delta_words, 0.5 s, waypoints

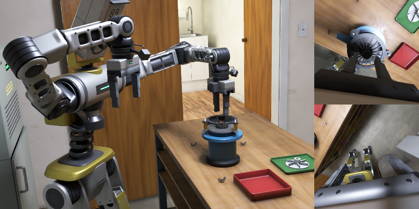R -108 274 1146, 0 100 0, -44 0 -90, 110. L 221 425 1487, 0 100 0, 49 0 -87, 45. Base. Camera 1497, -2 25 97, 100 6 0

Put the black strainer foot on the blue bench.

R right 0 L right 1 down 21 tipaway 0 close 40 B500500500
